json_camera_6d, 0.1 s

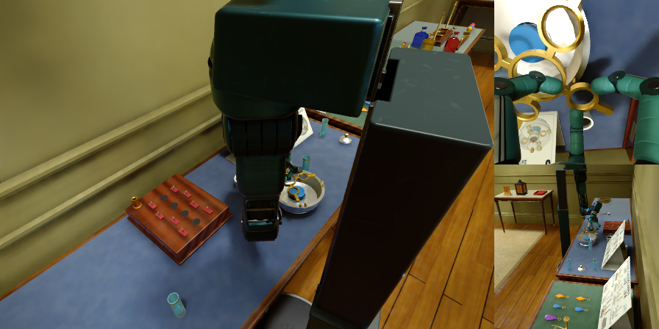R 95 66 947, 3 76 65, -98 16 -15, 39, tips 0 -27 137, 24 14 137, -24 14 137. Base. Camera 788, -4 -75 -66
{"arm": {"position": [0.095, 0.066, 0.947], "rotation": [0.220, 0.633, -0.742, -0.975, 0.164, -0.149], "gripper": 0.039, "thumb": [0.000, -0.027, 0.137], "index": [0.024, 0.014, 0.137], "middle": [-0.024, 0.014, 0.137]}, "base": [0.000, 0.000, 0.000]}

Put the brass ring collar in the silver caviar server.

{"arm": {"position": [0.124, 0.062, 0.958], "rotation": [0.099, 0.647, -0.756, -0.994, 0.094, -0.050], "gripper": 0.024, "thumb": [0.000, -0.013, 0.129], "index": [0.001, 0.004, 0.122], "middle": [-0.001, 0.004, 0.122]}, "base": [0.000, 0.000, 0.000]}
